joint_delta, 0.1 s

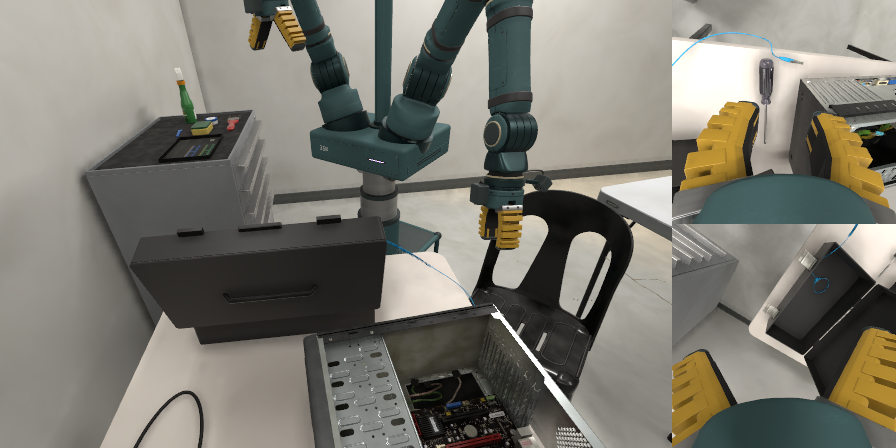R joints -36 24 2 89 -17 80 43, 463 37 558, 0 0 -100, 0 100 0, 87. L joints 26 25 -25 117 8 10 79, 392 527 229, 23 14 -96, 68 69 27, 42. Torso joints 185. Camera 1011 677 626, -63 -58 -52, -65 76 -6

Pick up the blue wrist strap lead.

R500500500499500500500500 L614537578467515475442496
